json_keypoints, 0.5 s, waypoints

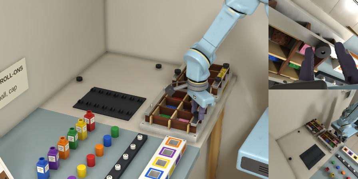R 356 166 79, 0 0 -100, -81 59 0, 34. Camera -123 1366 855, 45 -75 -48, -86 -52 1
{"arm": {"points": [356.3, 165.9, 198.9, 378.3, 150.0, 78.9, 334.3, 181.8, 78.9]}}

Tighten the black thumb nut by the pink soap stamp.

{"arm": {"points": [356.9, 183.0, 198.9, 380.2, 197.4, 78.9, 334.0, 168.7, 78.9]}}
